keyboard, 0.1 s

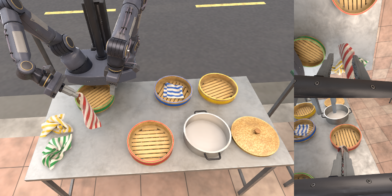R -345 669 605, 79 61 -9, -10 -2 -99, 2. L -171 663 632, -20 98 -3, -14 -6 -99, 40. Base. Camera 1796, -2 76 65, 100 2 0

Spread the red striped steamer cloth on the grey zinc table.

R> r4 s2 j3 x1 L> d6 f8 w3 q1 j3
